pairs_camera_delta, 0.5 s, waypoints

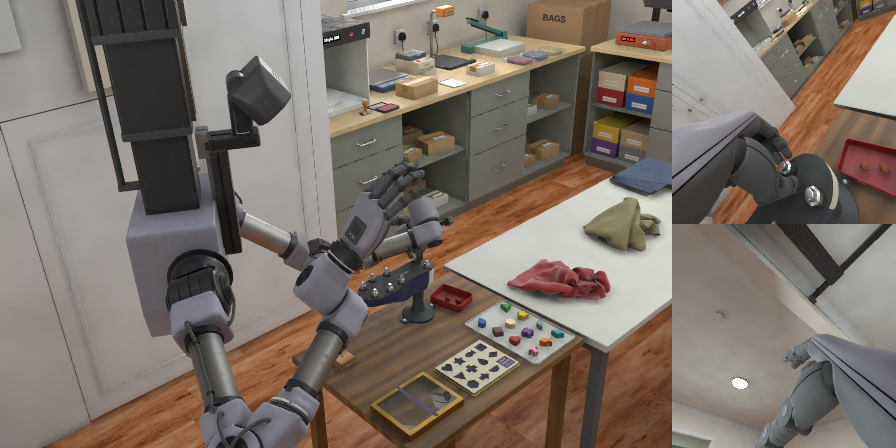R 122 -52 1198, 84 -38 40, -3 -76 -65, 96, tips 15 -12 123, 26 105 124, 5 106 125, -16 106 122, -40 102 103. L 239 97 2048, 8 89 45, 27 42 -87, 24, tips 15 -27 124, 22 -66 126, 5 -66 125, -11 -40 66, -27 -38 60. Base. Camera 1232, -7 -89 -46

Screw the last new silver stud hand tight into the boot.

R: position x=+0 y=+0 z=+0 rotation rx=+0.1 ry=+0.0 rz=+0.0 index index_x=+0 index_y=+0 index_z=+0 ring ring_x=+0 ring_y=+0 ring_z=+0 | L: position x=-1 y=-2 z=-1 rotation rx=-1.7 ry=-26.0 rz=-12.5 grip=-1 thumb thumb_x=+0 thumb_y=+0 thumb_z=+0 index index_x=+0 index_y=+0 index_z=+0 middle middle_x=+0 middle_y=+0 middle_z=+0 ring ring_x=+0 ring_y=+0 ring_z=+0 little little_x=+0 little_y=+0 little_z=+0 | base forward=+0 left=+0 turn_left=+0.0
